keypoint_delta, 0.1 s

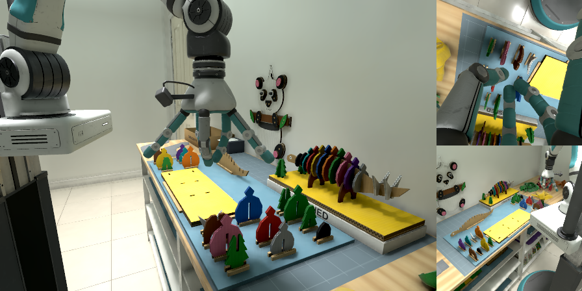R -18 126 450, -1 100 0, 16 0 99, 13, tips 0 -15 146, 112 -36 130, 9 12 146, -9 12 146, -112 -36 130. Base. Camera 371, 0 22 97, 100 1 0

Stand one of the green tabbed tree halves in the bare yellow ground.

R528515526488500500512500502t500500500i502499498m500500500r500500500l498499498 B500500500
